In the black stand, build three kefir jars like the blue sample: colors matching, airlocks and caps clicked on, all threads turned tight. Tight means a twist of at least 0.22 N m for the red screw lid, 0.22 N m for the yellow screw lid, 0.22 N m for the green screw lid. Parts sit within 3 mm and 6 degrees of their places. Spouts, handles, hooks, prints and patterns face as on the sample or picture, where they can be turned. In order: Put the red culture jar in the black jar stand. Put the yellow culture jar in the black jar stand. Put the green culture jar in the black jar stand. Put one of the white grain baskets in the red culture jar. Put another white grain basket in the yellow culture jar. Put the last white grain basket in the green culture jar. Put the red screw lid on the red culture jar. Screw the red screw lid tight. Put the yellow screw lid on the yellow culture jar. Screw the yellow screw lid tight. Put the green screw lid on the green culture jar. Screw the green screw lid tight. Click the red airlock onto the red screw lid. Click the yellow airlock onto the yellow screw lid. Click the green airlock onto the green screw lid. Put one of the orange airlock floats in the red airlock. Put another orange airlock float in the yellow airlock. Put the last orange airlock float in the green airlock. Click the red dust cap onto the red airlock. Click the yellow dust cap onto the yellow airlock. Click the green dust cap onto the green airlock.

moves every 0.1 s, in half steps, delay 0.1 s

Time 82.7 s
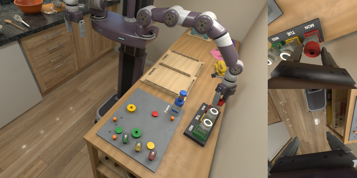C543 R427609479500600500585500448094e442503525 L642660409506599486589501546062e593563449

L500496502502410500500
L500498502502426500500
L498498504500448500500
L498498504500468500500
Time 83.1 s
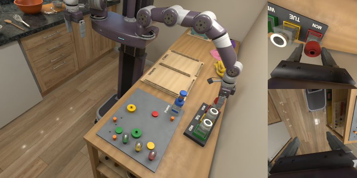C543 R427609479500600500585500448094e442503526 L642660409513599493546500589062e590562447

L498498502500484500500
hold
hold
hold
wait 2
